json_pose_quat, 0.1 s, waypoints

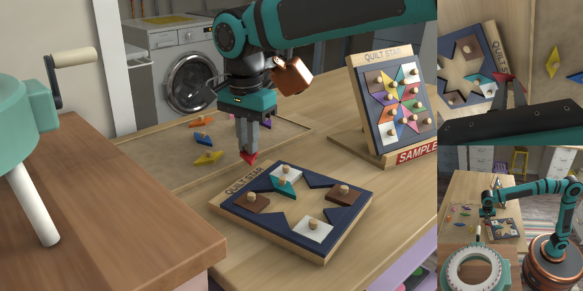R 721 147 85, -1 -5 -100, 95 32 -3, 14. Base. Camera 185 498 418, 78 -41 -46, -48 -88 -3
{"arm": {"position": [0.721, 0.147, 0.085], "rotation": [0.012, 0.583, 0.812, -0.025], "gripper": 0.014}, "base": [0.000, 0.000, 0.000]}

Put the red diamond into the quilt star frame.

{"arm": {"position": [0.646, 0.108, 0.085], "rotation": [0.014, 0.676, 0.735, -0.038], "gripper": 0.000}}
